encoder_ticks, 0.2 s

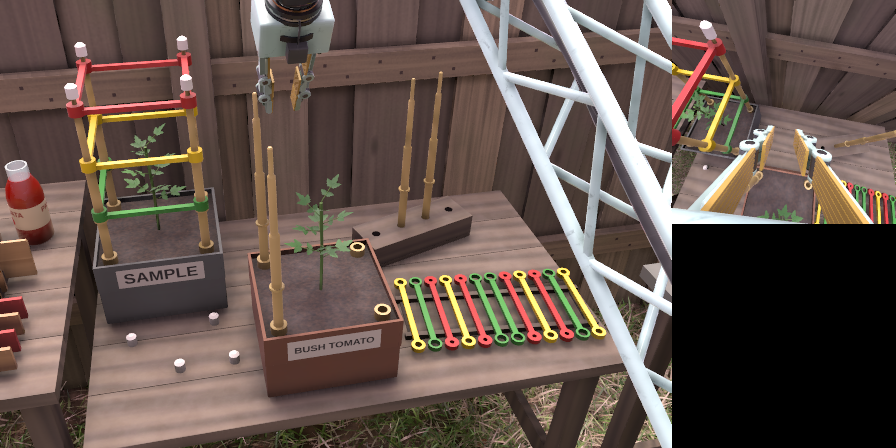R joints 49 51 67 -6 34 11, 758 -867 450, 27 -40 -88, -83 -56 0, 40. Torso joints 166. Base. Camera 289 210 1000, 26 -77 -58, -95 -33 1
2606,2630,2807,1985,2431,2170,40,166,0,0,2048

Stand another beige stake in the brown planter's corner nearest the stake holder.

2640,2634,2788,1996,2444,2151,40,166,0,0,2048
